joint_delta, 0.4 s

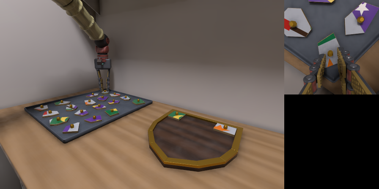R joints -7 71 11 38 0 59 -20, 850 98 35, 0 0 -100, -46 89 0, 24. Torso joints 339. Base. Camera 127 -460 265, 88 37 -29, 39 -92 1

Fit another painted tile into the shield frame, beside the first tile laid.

R500502498498498504499476 B500500500
